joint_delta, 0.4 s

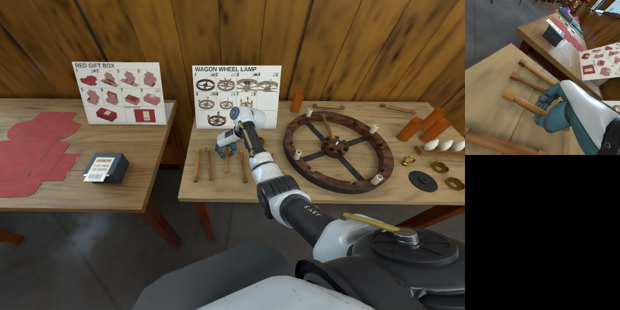R joints 37 6 63 39 -87 -69, 567 -180 846, 0 0 -100, 37 93 0, 13, tips 15 31 125, 25 58 126, 6 59 125, -10 40 61, -21 39 55. Torso joints 407. Base. Camera 69 -29 1503, 58 -21 -78, -34 -94 0

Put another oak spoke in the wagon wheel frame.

R436585682528487711487t501512497i499494498m500495498r500500497l500501497 B500500500
